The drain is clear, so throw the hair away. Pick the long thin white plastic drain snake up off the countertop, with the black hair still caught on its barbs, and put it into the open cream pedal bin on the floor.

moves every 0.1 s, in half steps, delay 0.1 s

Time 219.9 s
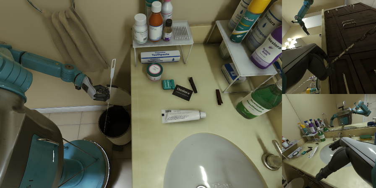C562 R496587211488554583599503512096t515488623i521606624m504606625e442613130 L458661336587546516471524593000t518463607i520450606m507455562e347610359

L502542528524492504500
L502536524518492503500
L504526520514494501500
L503518514510496501500
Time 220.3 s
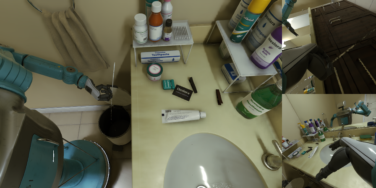C562 R496587211488554583599503512096t515488623i521606624m504606625e442613130 L458668342585544527465509593000t518463606i519448608m507455562e348613358

L503510508i500504499
L500504502502500502500
Lt500496498i501505497
hold
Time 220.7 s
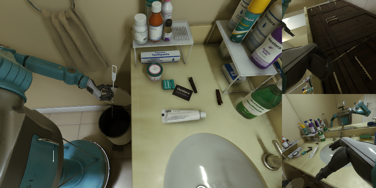C562 R496587211488554583599503512096t515488623i521606624m504606625e442613130 L459670343585544529465506593000t519459604i519447610m507455562e348613359

Lt499499501i501505496m500500501
hold
hold
hold
